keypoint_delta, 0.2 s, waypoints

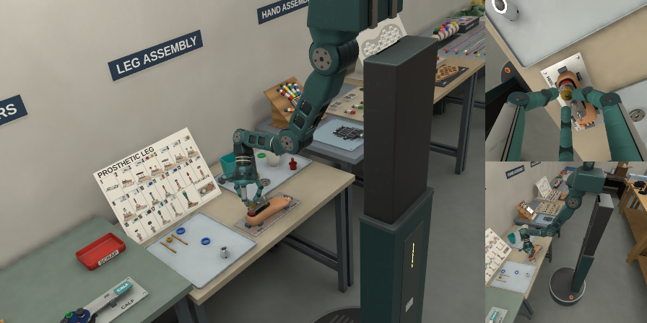R -113 995 1423, 1 100 0, 19 0 98, 27, tips 0 -22 151, 17 10 150, -21 12 152. Base. Camera 1119, -7 50 86, 99 14 0

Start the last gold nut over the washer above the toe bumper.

R487493486493499493507499508t500496501i505503502m498502501
